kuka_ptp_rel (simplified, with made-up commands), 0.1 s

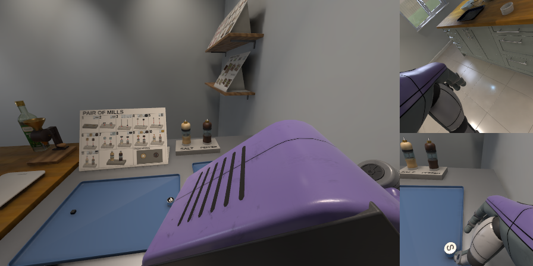R joints -18 -1 118 110 83 -89 4, -80 -545 965, 51 10 -85, 19 -98 1, 23, tips 15 20 125, 15 73 125, 6 44 75, -10 40 66. L joints 13 66 66 113 81 -108 1, 328 498 1136, 0 0 -100, -100 0 0, 96, tips 15 12 123, 21 -106 124, 4 -106 125, -13 -107 122. Torso joints 435. Base. Head -73 24. Camera 111 -89 1353, 26 -88 -40, -96 -29 0

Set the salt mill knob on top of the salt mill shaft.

R: PTP_REL {A1 0.48, A2 -0.35, A3 -0.37, A4 0.52, A5 -0.38, A6 0.27, A7 0.02}
R: GRIP(22.7)
